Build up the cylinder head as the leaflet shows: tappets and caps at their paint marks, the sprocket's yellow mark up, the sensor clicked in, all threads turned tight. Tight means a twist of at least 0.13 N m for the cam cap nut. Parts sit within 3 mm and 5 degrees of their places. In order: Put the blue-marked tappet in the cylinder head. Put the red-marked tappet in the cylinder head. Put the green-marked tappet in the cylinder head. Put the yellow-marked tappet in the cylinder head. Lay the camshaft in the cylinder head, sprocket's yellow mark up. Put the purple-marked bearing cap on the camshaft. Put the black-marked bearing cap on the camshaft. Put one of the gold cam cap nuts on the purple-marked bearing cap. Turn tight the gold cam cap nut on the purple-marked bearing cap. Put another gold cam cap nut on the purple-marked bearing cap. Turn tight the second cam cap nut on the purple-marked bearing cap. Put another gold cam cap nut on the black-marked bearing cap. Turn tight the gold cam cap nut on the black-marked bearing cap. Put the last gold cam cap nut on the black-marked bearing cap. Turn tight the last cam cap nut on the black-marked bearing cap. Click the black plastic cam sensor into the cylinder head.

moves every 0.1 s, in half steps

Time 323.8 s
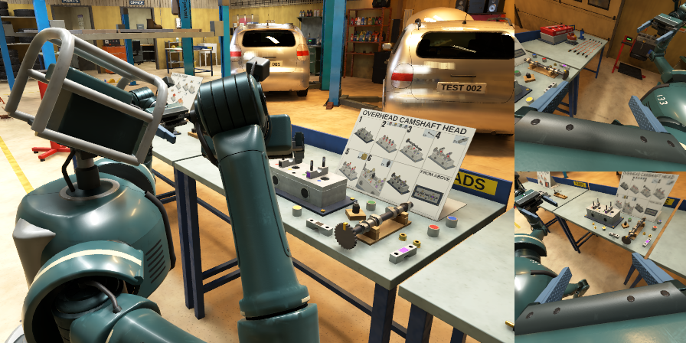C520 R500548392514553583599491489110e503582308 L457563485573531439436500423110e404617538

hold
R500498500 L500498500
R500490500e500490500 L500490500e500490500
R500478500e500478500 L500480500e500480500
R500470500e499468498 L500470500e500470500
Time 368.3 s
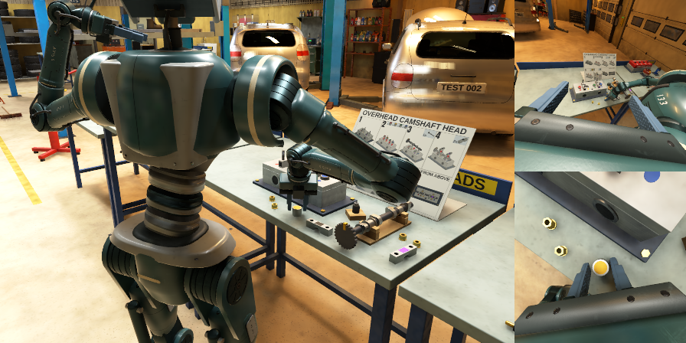C520 R531633523504593537600500490031e573577442 L420506537594531515516500401110e345560531

hold
hold
hold
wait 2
R501478502
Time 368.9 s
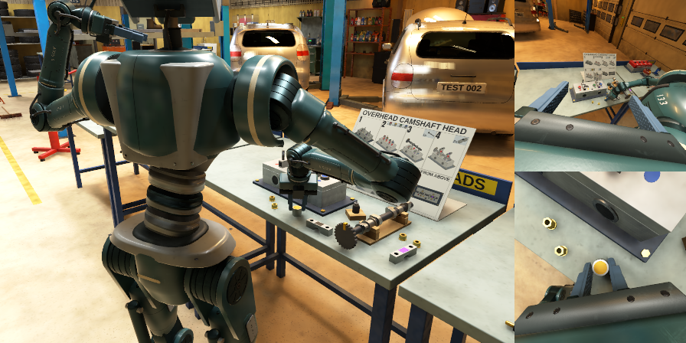C520 R531633522504593536600500490029e573577442 L420506537594531515516500401110e345560531

R499456507500498500500
R497440532500492500500
R495432557500486500500
R495430572499482498500
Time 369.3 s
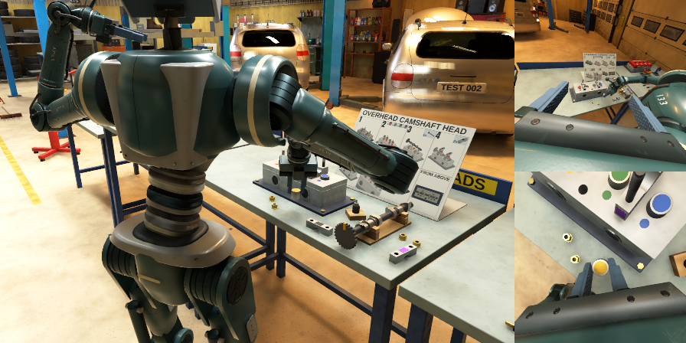C520 R530621529501593537600500496029e574575448 L420506537594531515516500401110e344560531

R495434577499480498500e497478576
R498434578500482500500
R499434580500482500500
R499438581500482500500
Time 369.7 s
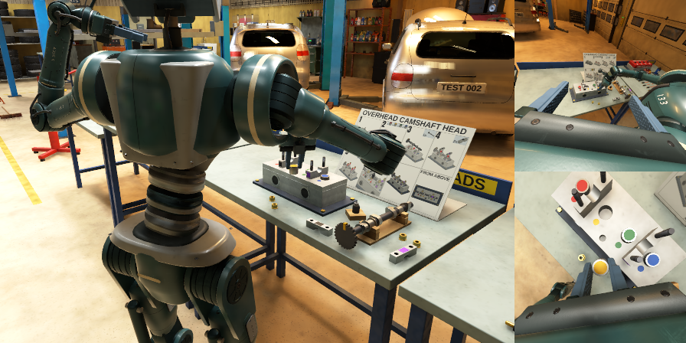C520 R529605548496593536599500512029e572570465 L420506537594531515516500401110e345560531

R502440582502482499500
R508444586503482501500
R513452586502482499500
R518478580502484499500
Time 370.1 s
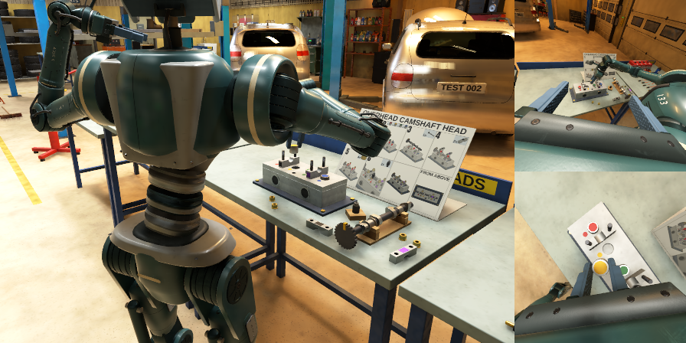C520 R531594566491593535597500526029e568564480 L420506537594531515516500401110e345560531

R521510565500486500500
R515544537
R508564512
R502558499
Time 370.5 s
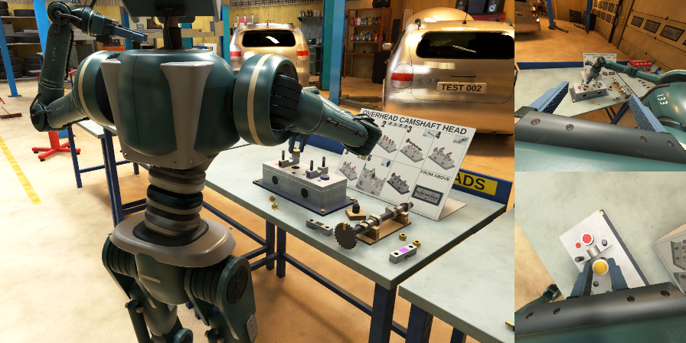C520 R533604573489593534595501530029e564565485 L420506537594531515516500401110e345560531

R501540497502500499500
R500520500
hold
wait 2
R499502498
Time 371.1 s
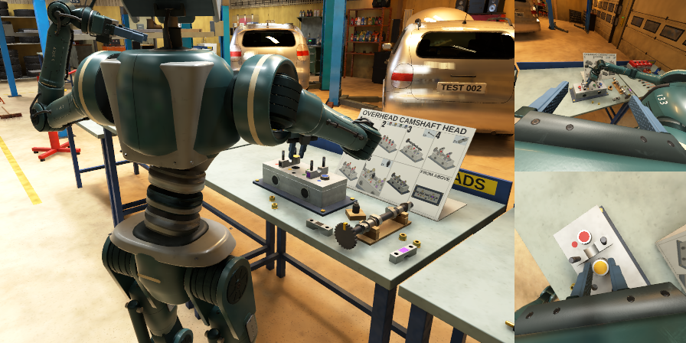C520 R533608573489593535595500530029e564567484 L420506537594531515516500401110e345560531

R500506500
R500510500
R500510500
R500512500
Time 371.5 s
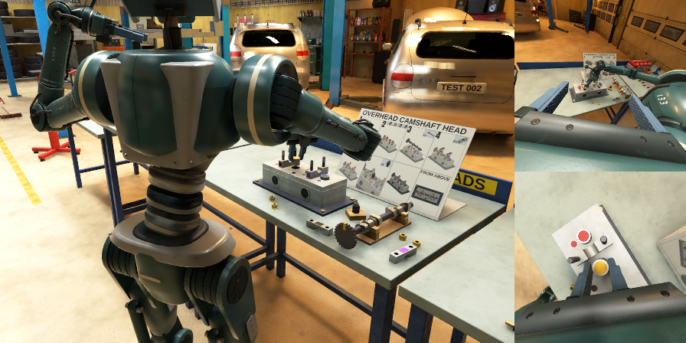C520 R533610573489593535595500530029e564568483 L420506537594531515516500401110e345560531

R500512500
R499512498
R499510498
R502510499
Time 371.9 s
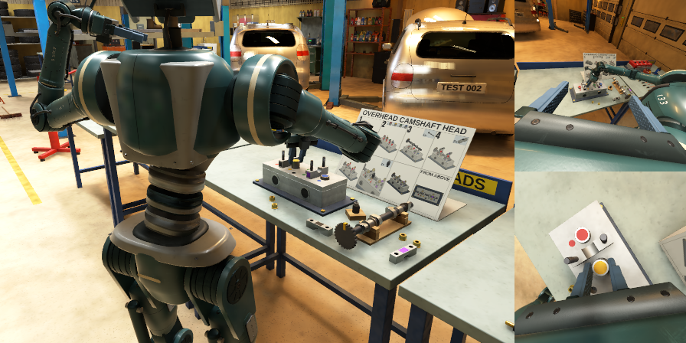C520 R533612573489593535595500530029e563569483 L420506537594531515516500401110e345560531

R500512500
R500512500
R500510500
R500510500
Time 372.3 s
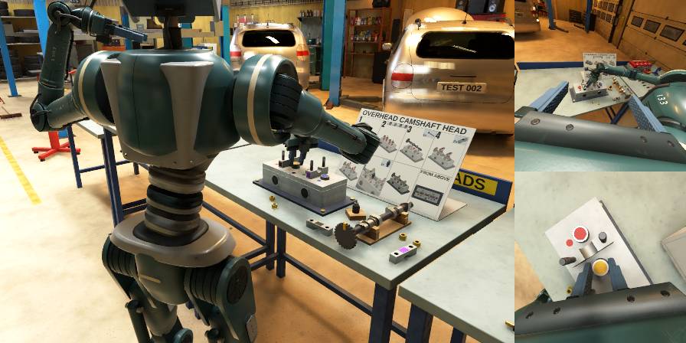C520 R533615573489593535595500530029e563570483 L420506537594531515516500401110e345560531

R500510500
R500506500
hold
hold
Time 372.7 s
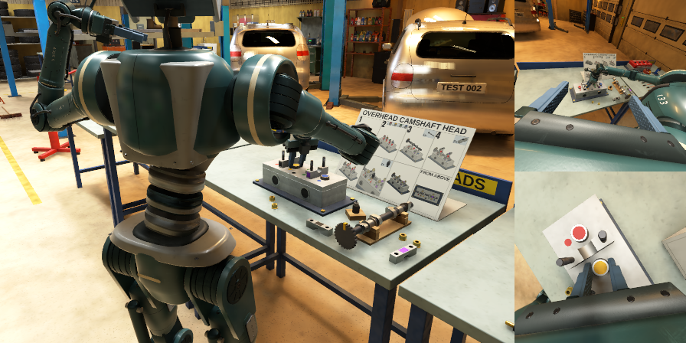C520 R533616573489593535595500530029e563570482 L420506537594531515516500401110e345560531

R500500500498500501510
R500500500498500501507
hold
hold
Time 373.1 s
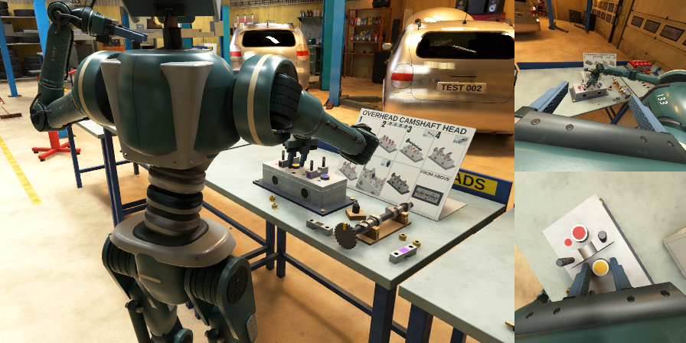C520 R533616573489593534595501530036e562570483 L420506537594531515516500401110e345560531

R500488500
R500466500
R503442492503490497519
R509424476504470489500
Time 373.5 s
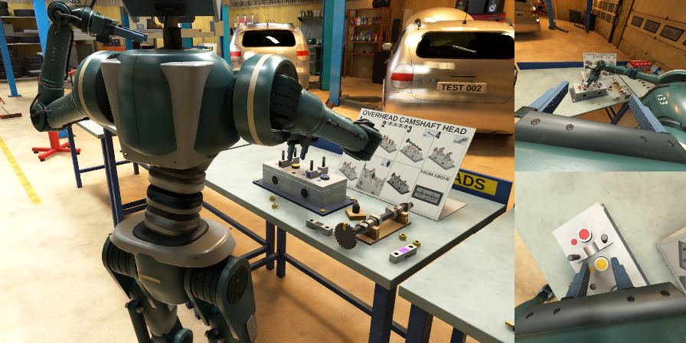C520 R534607572489593535593498536043e564567483 L420506537594531515516500401110e345560531

R518432452505458487500
R530460425504454485500
R539484406504452485500
R543494401503452488500
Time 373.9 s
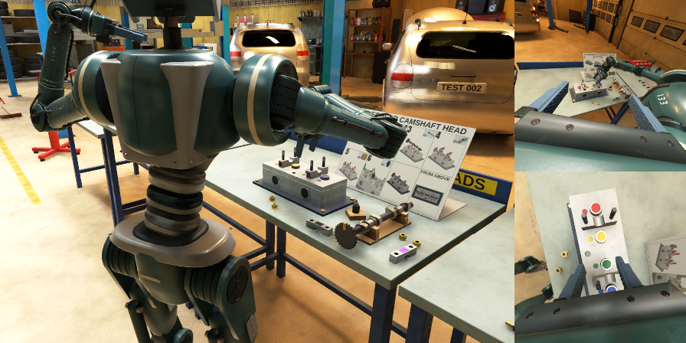C520 R541599555487593534575486565055e574562470 L420506537594531515516500401110e345560531

R544498403503452488500
R547500404505452487500
R549502405505452487500
R552504406505454487500
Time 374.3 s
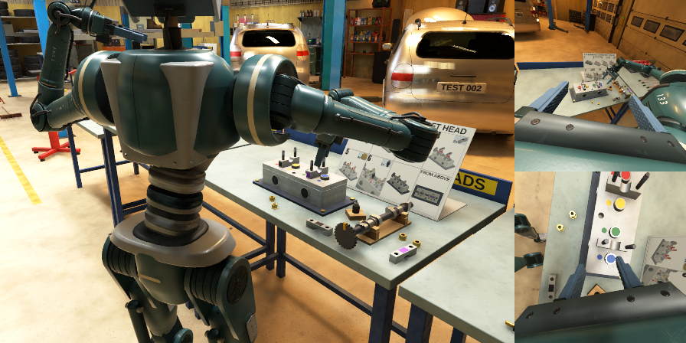C520 R551598535485593533545477586055e582557448 L420506537594531515516500401110e345560531

R551508409505454487500
R552508411508452488500
R554510410508452488500
R556512411507454486500
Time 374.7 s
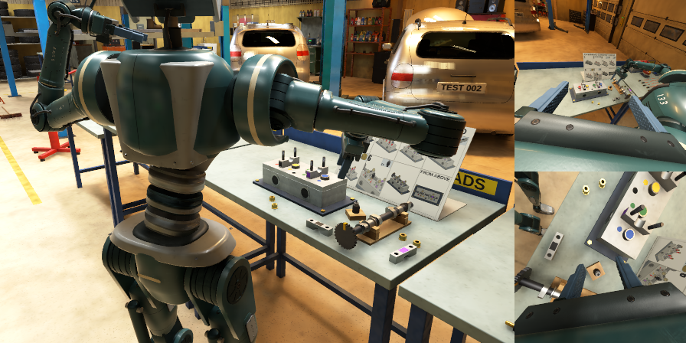C520 R563600515483593532510469594055e583547425 L420506537594531515516500401110e345560531

R557516413507452486500
R558520415506452489500
R559524416506452489500
R560528418508452488500
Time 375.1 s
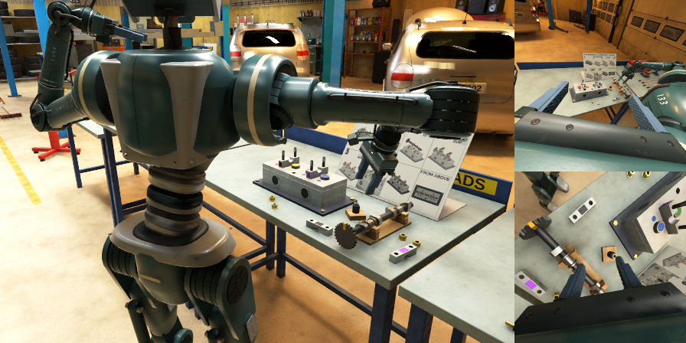C520 R576605497480593531474465590055e579534409 L420506537594531515516500401110e345560531

R556534429508454490500
R549542443507458492500
R533544466506466493500
R513538490504476494500
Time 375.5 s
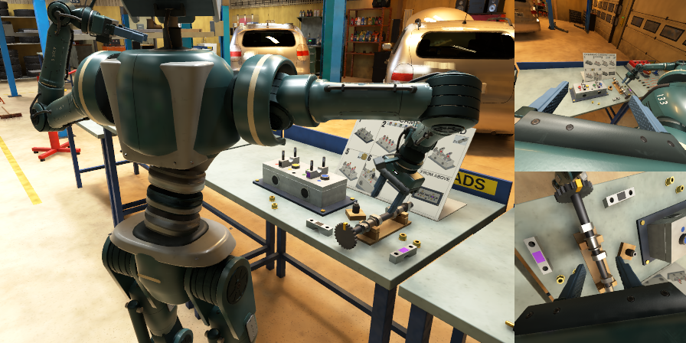C520 R585614486477593530448463577055e577529405 L420506537594531515516500401110e345560531

R499526503502486495500
R497512503501494497500
hold
hold
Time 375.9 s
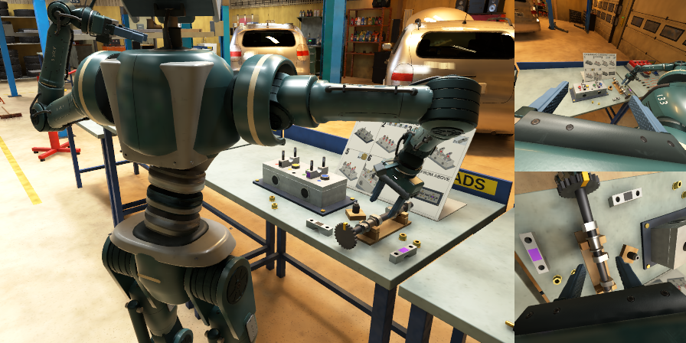C520 R584616487477593529444463574055e578531406 L420506537594531515516500401110e345560531

R499518507502498499500
R495536513
R493544514501498497500
R493540514
